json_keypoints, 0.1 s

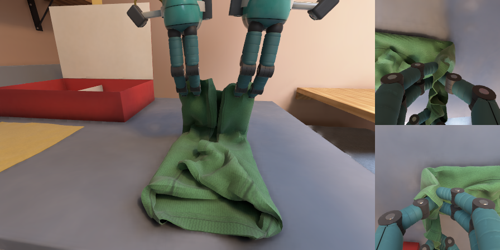R 482 -46 919, 12 8 -99, -99 1 -12, 0, tips 0 -7 143, 12 6 144, -12 6 144. L 490 49 917, 13 -8 -99, 99 1 13, 0, tips 0 7 144, 12 -6 144, -12 -6 145. Base. Head 8 22. Camera 190 13 966, 92 13 -37, 14 -99 0
{"right": {"points": [466.9, -54.6, 1037.4, 491.6, -45.6, 919.9, 471.8, -45.4, 917.5], "thumb": [0.0, -7.5, 143.0], "index": [11.5, 6.2, 143.6], "middle": [-11.5, 6.5, 144.4]}, "left": {"points": [474.7, 58.8, 1035.7, 500.1, 49.1, 918.4, 480.3, 48.8, 915.9], "thumb": [0.0, 7.2, 143.5], "index": [11.5, -6.5, 144.4], "middle": [-11.5, -6.4, 144.8]}, "base": [0.0, 0.0, 0.000], "head": [0.138, 0.384]}

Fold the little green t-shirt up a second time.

{"right": {"points": [447.4, -54.0, 1032.8, 476.1, -44.7, 916.2, 456.4, -44.3, 913.1], "thumb": [0.0, 9.4, 133.7], "index": [11.5, -4.8, 138.5], "middle": [-11.5, -6.5, 138.4]}, "left": {"points": [455.2, 58.9, 1030.7, 483.6, 49.7, 914.0, 463.8, 49.5, 911.0], "thumb": [0.0, -10.3, 134.0], "index": [11.5, 6.4, 138.4], "middle": [-11.5, 7.4, 138.6]}}
